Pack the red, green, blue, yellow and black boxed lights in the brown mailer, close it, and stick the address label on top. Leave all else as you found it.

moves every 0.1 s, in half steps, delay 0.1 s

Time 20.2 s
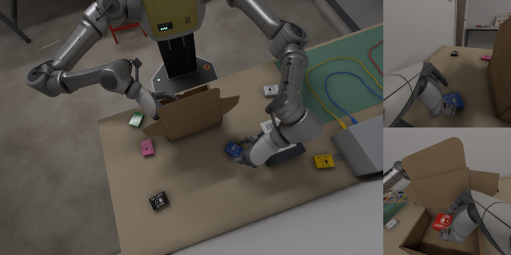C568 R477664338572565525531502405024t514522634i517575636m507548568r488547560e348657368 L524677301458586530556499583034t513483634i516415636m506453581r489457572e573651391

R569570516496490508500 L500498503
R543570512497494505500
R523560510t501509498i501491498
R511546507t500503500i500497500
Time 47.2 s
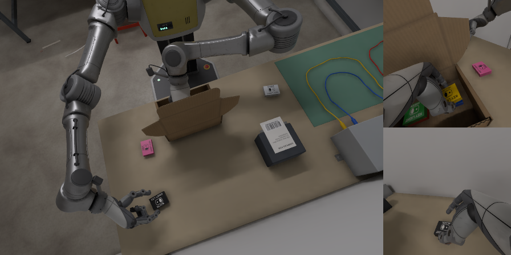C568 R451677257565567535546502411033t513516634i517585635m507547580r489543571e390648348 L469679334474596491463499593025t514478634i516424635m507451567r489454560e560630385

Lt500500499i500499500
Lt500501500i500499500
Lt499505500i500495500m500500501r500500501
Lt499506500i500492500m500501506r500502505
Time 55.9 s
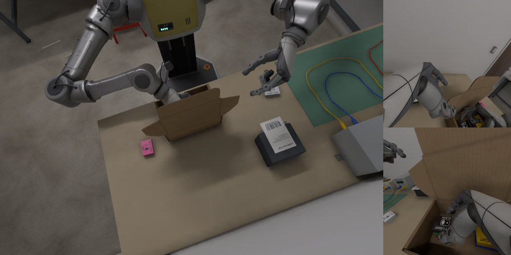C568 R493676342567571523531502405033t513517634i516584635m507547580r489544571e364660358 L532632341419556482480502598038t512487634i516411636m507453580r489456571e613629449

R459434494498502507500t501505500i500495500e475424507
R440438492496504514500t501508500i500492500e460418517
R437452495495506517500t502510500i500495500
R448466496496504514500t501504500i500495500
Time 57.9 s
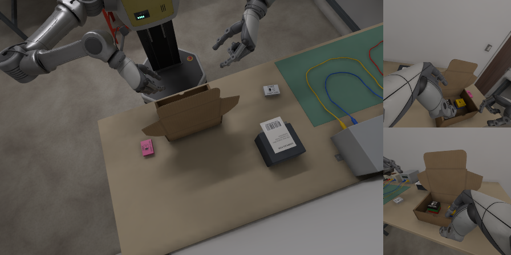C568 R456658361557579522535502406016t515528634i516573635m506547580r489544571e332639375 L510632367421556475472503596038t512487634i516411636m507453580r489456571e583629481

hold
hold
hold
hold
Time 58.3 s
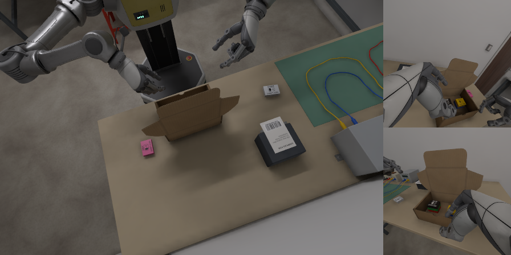C568 R457659361557579523535502406016t515528634i516573635m506547580r489544571e331639375 L511633367421556476472502596038t512487634i516411636m507453580r489456571e582629481

hold
hold
hold
hold
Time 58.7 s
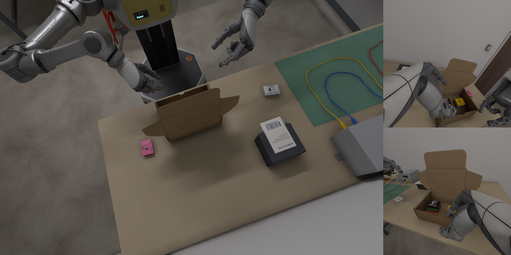C568 R456658361557579523535502406016t515528634i516573635m506547580r489544571e331639375 L510632367421556475472502596038t512487634i516411636m507453580r489456571e582629482

hold
R520502502498504501500 L502490483498502501500t501497500i500503500
R544508500497506505500 L509482460497506503500t501494500i500506500
R576514498498510510500 L514474432493510503500t502490500i500509500
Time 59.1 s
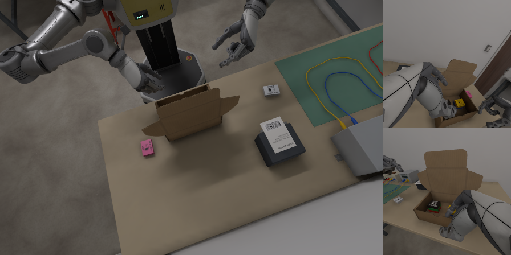C568 R459659362557579521533501406016t515528634i516573635m506547580r489544571e332639374 L510631365420555476473503596036t513485634i516413636m507453580r489456571e582629480

R593518497496512511500 L519468415491512505500t502491500i500511500
R600518499494514512500 L520462410489512506500t501492500i500507500
R594516501494514512500e625494471 L518458408489512506500t501494500i500506500
R575512504496512508500 L515460411489512506500t500498500i500504500e458518400
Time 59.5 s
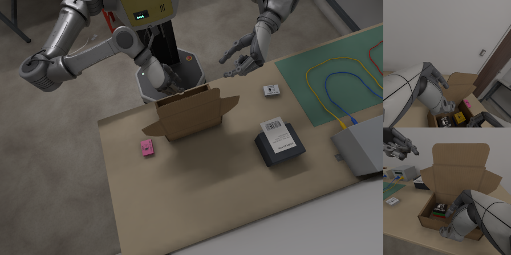C568 R477663360551584515525502403016t515528634i516573635m506547580r489544571e355641366 L514625348416551481482507598020t514475634i516423636m507453580r489456571e578633465

R552508501497508505500 L511464414489512506500i500501500e453508404
R526502500 L494476433t500496499i500506499m500500499r500500499e458508423
R507498502498502501500 L480490457496502501500t500499500i500502500m500500501r500500501e470506450
R497498503 L482498481t500498500i500503500m500500501r500501500
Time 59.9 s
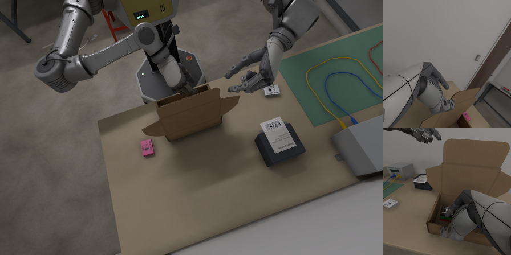C568 R487665360549587511520501402016t515528634i516573635m506547580r489544571e370639363 L516619332413547484489512599015t515472634i517428635m507453579r489456571e570635447

Li500499500m500500501r500500501
L498500501498500501500
hold
L498498501500500500500
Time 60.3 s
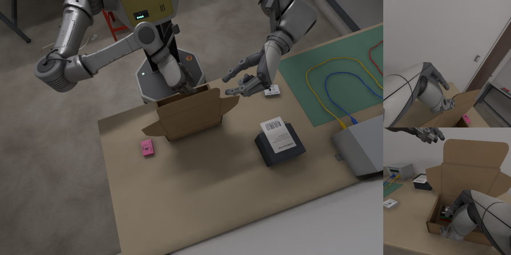C568 R487665360549587511520501402016t515528634i516573635m506547580r489544571e371639363 L514619330413546484489513599014t515471634i517428635m507453580r489456572e568635444

L497496503
R497500503t500502500i500499500 L494498502t500499500i499501500
R497510503t501505500i500496500 L487504500t501495500i500504500
R498522501 L479508499
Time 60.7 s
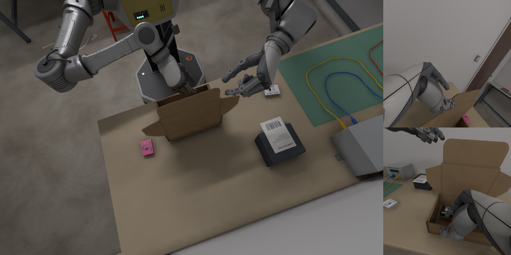C568 R487665360549587511520501402015t515529634i516572635m506547580r489544571e371639363 L514619330413546484489513599014t515471634i516428635m507453580r489456572e568635444

R498528501t501504500i500496500 L475512497497502503500i500505500
R498524501t500504500i500496500 L475512497493504503500t500496500i500504500
R497518503i500496500 L478510498491504505500i500504500
R498510501t500504500i500495500 L482506499491504505500t501496500i501505500
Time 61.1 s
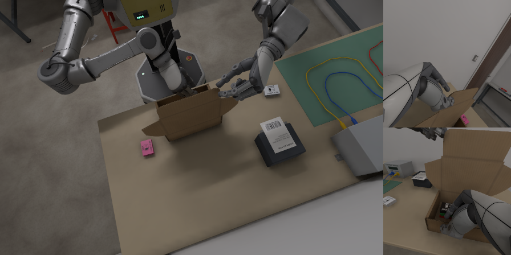C568 R487670360549587511520501402008t516534634i517568635m506547580r489544571e371642363 L510622329412545484490515598006t516466634i517433635m507453580r489456572e568638443

R498506501t501504500i501495500 L484506500491504505500t501496500i501505500
R498504501i501495500 L488504502490506503500i501505500
Rt501504500i501495500 L491504502487506506500t500496500i500505500
R498500501i500495500 L494502502483508508500t500496500i500505500
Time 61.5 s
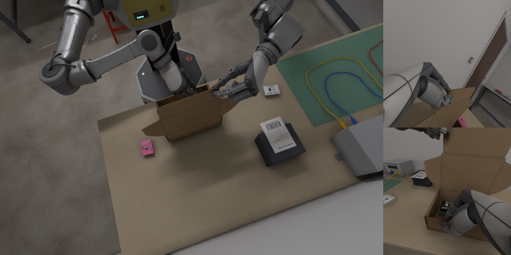C568 R487672360549587511520501402000t517539634i518562636m506547580r489544571e371644363 L507623329410541484493522597000t517461634i518439636m507453580r489456572e567642442

Rt500504500i500495500 L494502505479508509500i500505500
Rt500504500i500495500 L493504508478508510500t500497499i501505498r500500499
Rt500501500i500498500 L493504511475508510500t501489496i502512495m500500497r500500497
Rt501508497i502491496m500500498r500500499 L494504512472508510500t502481492i504519491
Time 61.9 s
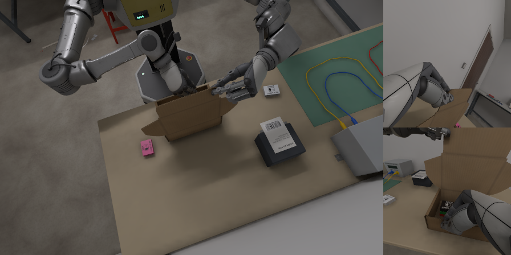C568 R487672360549587511520501402000t517542635i517558636m506547580r489544571e371644363 L506624330407532484496536593000t517459634i518442636m507453580r489456571e566651441

Rt501515494i503483493m501500496r500500497 L494506515469508509500t502480492i504521491m500500496r500500497
Rt502521491i504479490 L494506518465506510500t502480492i504522490m500500497r500500497
Rt502522491i503482491m500500497r500500497 L494508521462504510500t502481492m500500497r500500497
Rt502522491m500500497r500500497 L494512521462502510500t501482493m500500497r500500497e465580492
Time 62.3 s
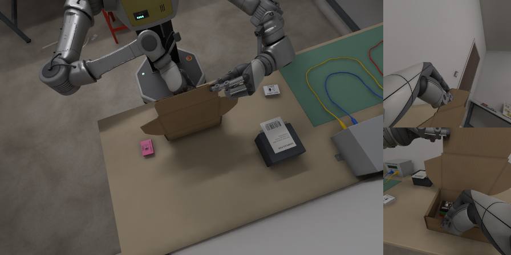C568 R487672360549587511520501402000t517542634i518555635m507547577r489544568e371644363 L505624332404522481497556583000t517457633i517441636m507453576r489456567e563665440

Rt502521491m500500497r500500497 L492514519464502506500t501482493m500500497r500500497
R498498501t502520492m500500497r500500497 L494514518466500499500t501483493m500500497r500499497
Rt502519492m500500497r500501497 L493518516468498495500t501484494m500500497r500499497
Rt502519493m500500497r500501497 L493520516468498495500t501485494m500500497r500499497
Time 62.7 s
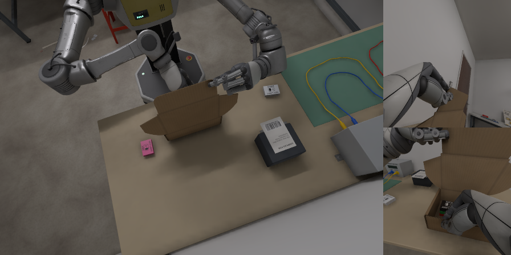C568 R487672360549587511520501402000t517543634i521556636m507547573r489544565e371644363 L504625336404515477495573568000t518455633i517440636m507453573r489456564e557679440

Rt502519492m500500497r500501497 L493522513469498494500t501486494m500500497r500499498
Rt502518492m500500497 L494524512469498494500t500487495m500499497
L495528509468496492500t500488495r500498499
Rt503518493i501479490m500501498r500501499 L496528508470496491500t500489495i505526489
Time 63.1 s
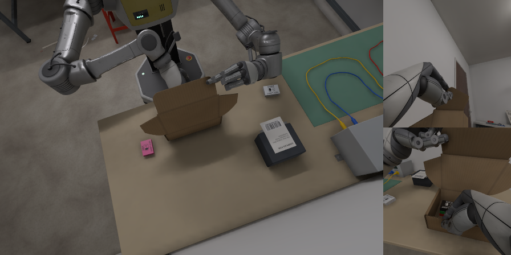C568 R487672360549587511520501402000t517544633i521557636m507547569r489545561e371644363 L503628339405512471496588547000t518453632i517439636m507452569r489455561e551688439

L496524508470496491500t500488495
L495522509468496492500t500487495i505525489
Ri502481491r500501499 L495524509468496492500t500486495i505525489
L496522508470496491500t500486495
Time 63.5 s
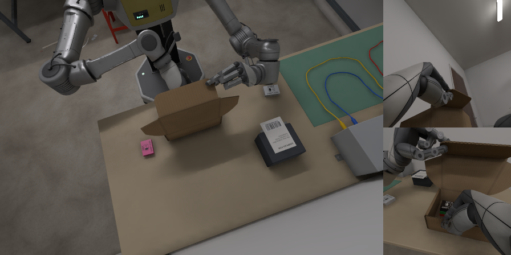C568 R487672360549587511520501402000t517543634i519556635m507548568r489546561e371644363 L503632340407510464500596527000t518455633i517441636m507452568r489453560e543695437

L497522505470498488500t500485494e476506486
L497522503470498488500t500485494e479500484
L498520501472498487500t500485494i505523490
L497520500473498486500t500488496i503517493
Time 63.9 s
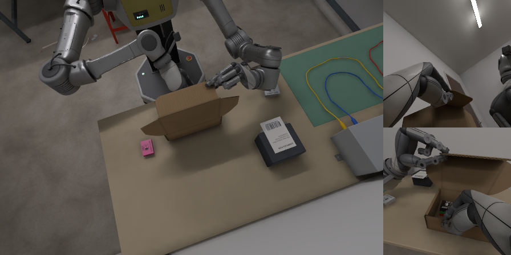C568 R487672360549587511520501402000t517543634i521556635m507548568r489547560e371644363 L502637341409508460506600506000t518456633i518442636m507452568r489453560e538698435

L499520498473500486500t500496499i501506498
L499520498474500487500t500501500i500499500
Rt505519492i501480491 L499520496478500489500
Rt504515495i500484493 L499516496484500490500t500501500
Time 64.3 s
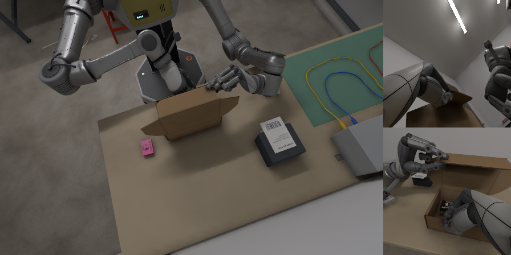C568 R487672360549587511520501402000t517543634i521556635m507548568r489547560e371644363 L503641341410508457514598487000t518456633i517439637m507452568r489453560e534697432

Rt501505498i500495498 L502508499t500502500i500502499
Rt500499500i503500500 L504498505t499504500i500501499
Ri502501500 L513490510511500504500t499508500i500496498m500500502r500501503
L523484515520500509500t498511500i499493497m500500505r500503506
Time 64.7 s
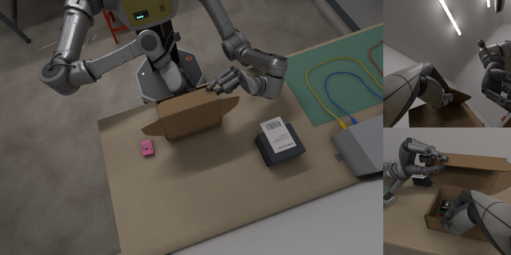C568 R487672360549587511520501402000t517542634i520558636m507548568r489547560e371644363 L503642340410508457517597482000t517459633i517435637m507452568r489453560e534696431

Rt500499500i501500500 L536482522527502511500t498511501i499492497m500501504r500503507
R498496501t500497500i501502500 L541480526527502511500i500494498m500501508r500502507
R491478495500500497500t499493500i499508500m500499504r500499503 L535486518523502510500m500500505r500501505
R477460488502500493500t498490500i497512500m500499506r500497506 L522492508522504508500i500500501m500499504
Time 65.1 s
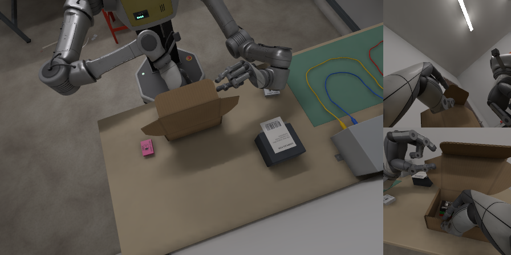C568 R487672360549587511520501402000t517540634i521559636m507548568r489547560e370644363 L511639344409509459510600500015t515470634i516425634m507453575r489456569e539698436

R454448475503500487500t498490500i497512500m500500507r500497508 L518498503528504509500i500503502m500500502r500500502e527492514
R433446464503500482500t499494500i497507500m500500507r500498507 L522500502533504509500m499500502e533490519
R414454457504500479500m500500506r500500505 L527498501534504511500e533488522
R405464453504500476500m500500502r500500503 L527498501536506510500m500500502
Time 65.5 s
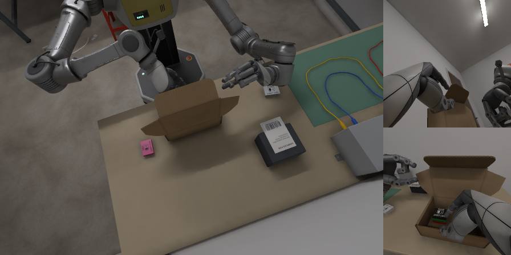C568 R477661354557581513520501402014t515529634i518572636m507547576r489543569e359642365 L516639345407511464504598520015t515471634i516427636m507453578r489457571e545697440

R401472451506500475500m500500502 L527498501538504508500m500500502
R401472451506502475500m500500502r500500501e384506550 L526500500539504507500
R403472447506502475500 L524500498539502504500
R409474442504500476500 L524500498540500501500
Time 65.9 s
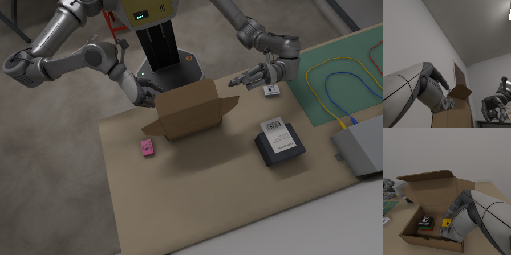C568 R458655344570570515519501402015t515529634i517572636m507547579r489543571e334644373 L521639345405514471500589546015t515471634i516427636m507453580r489457571e552693445

R418476433504500479500 L525500496538500500500
R426478424503502482500 L525500496538500500500
R432480416502502483500i499500500 L525500496537500498500
R442480413500502484500 L522502495539496497500
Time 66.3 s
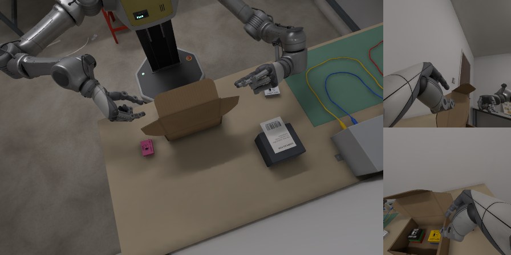C568 R442650329579559516519501402015t515529634i517572636m507547580r489544571e319642383 L526640344405521477500573569015t515471634i516427636m507453580r489457571e560686449

R475480412500502487500 L517502496537490495500
R509480416501500489500e543502468 L515502496536486494500e541446531
R528486433501500492500 L515506496533482494500e541442531
R526488453 L515506496533482494500
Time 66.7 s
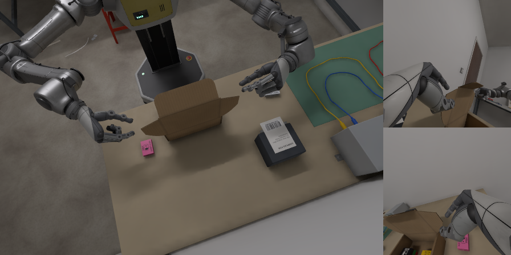C568 R438646311584551517520500402015t515529634i516572636m507547580r489544571e320642382 L530641342407530477496552585015t515471634i516427636m507453580r489457571e568676454

R516494479 L510502497534482491500
L509502495534480491500
L506502495533478494500
R500498503 L505504496532476498500
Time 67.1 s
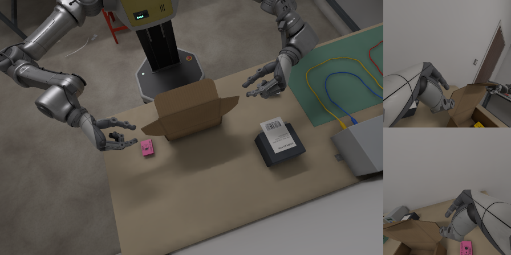C568 R441645307585550517519500402015t515529634i516572636m507547580r489544571e325642379 L533643341412541474486531594015t515471634i516427636m507453580r489457571e575663460

L502504496528474500500
L497504497526472500500
L495502497524470501500
L495502497522472502500
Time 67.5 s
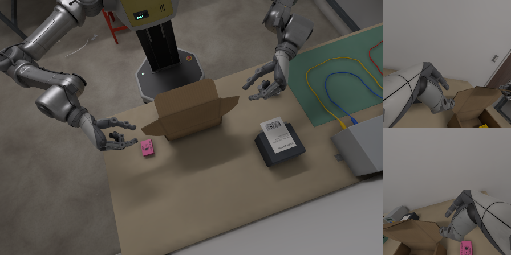C568 R441645307585550516519500402015t515529634i516572636m507547580r489544571e325642378 L533644339417546468471514595015t515471634i516427636m507453580r489457571e579651464

L496502498520478502500
L497500500514484502500
L497498500506490501500
hold
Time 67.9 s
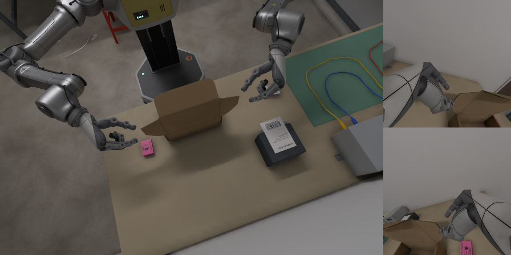C568 R441645307585550516519500402015t515529634i516572636m507547580r489544571e325642378 L533645338422550461456500590015t515471634i516427636m507453580r489457571e579645465

hold
hold
R512498511500504500500t500503501i500495500 L483498495500502500500t501496500i500505500
R524498520t501504501i501494500 L468498490t501495500i500506500
